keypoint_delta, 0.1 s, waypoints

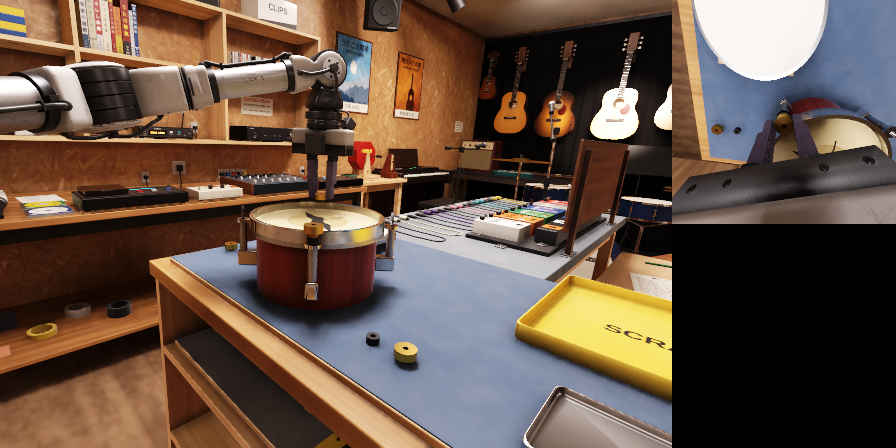R -24 110 708, 0 100 0, 92 0 -39, 26. Base. Camera 263, 1 24 97, 100 -5 0

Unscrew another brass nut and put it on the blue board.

R500500500523500489476500509 B500500500
